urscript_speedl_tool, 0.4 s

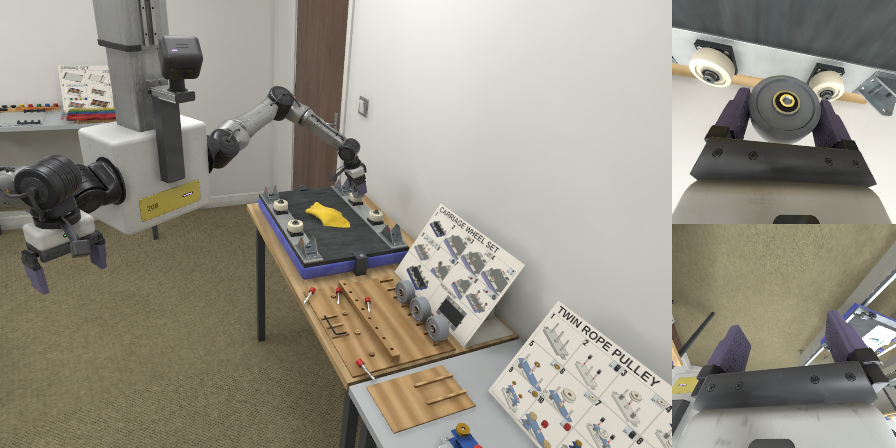R -444 494 703, 0 100 0, -58 0 -82, 94. L 143 754 1791, 29 95 12, -38 0 92, 75. Base. Camera 932, 3 46 89, 100 -7 0

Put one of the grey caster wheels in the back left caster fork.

speedl(in_tool([0.000, 0.000, 0.000, 0.00, 0.00, 0.00]), a=5) # right
rq_move(0) # right
speedl(in_tool([-0.044, 0.281, 0.008, 0.00, 0.00, 0.00]), a=5) # left
rq_move(77) # left
set_base([0.000, 0.000, 0.000])
